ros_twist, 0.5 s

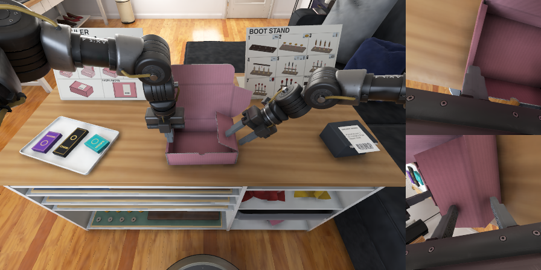R 529 -113 88, -2 68 -73, 2 -73 -68, 60. L 526 108 87, 0 0 -100, 2 -100 0, 0. Base. Head 0 50. Camera 125 -2 581, 64 0 -77, 0 -100 0

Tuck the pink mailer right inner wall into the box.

right_twist: {linear: {x: -0.001, y: 0.021, z: -0.050}, angular: {x: -0.82, y: -0.03, z: 0.00}}
right_gripper: {position: 0.056}
left_twist: {linear: {x: 0.000, y: 0.000, z: 0.000}, angular: {x: 0.00, y: 0.00, z: 0.00}}
left_gripper: {position: 0.000}
cmd_vel: {linear: {x: 0.000, y: 0.000}, angular: {z: 0.000}}
head: {pan: 0.00, tilt: 0.00}
